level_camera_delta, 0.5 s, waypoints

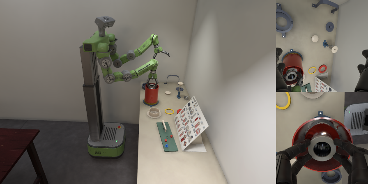R 172 878 1699, 0 100 0, -99 0 10, 48, tips 19 -32 146, 18 33 146, -18 32 146, -18 -32 146. L 281 660 1929, 41 91 1, 91 -41 -2, 126, tips 19 92 135, 18 -91 135, -18 -92 135, -18 92 135. Base. Camera 1086, 1 49 87, 100 -2 0

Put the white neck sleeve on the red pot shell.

R500501500500500500505t500497500i500503500m500503500r500499500 L500500500500500500500t500499500i500500500m500501501r500500500 B500500500
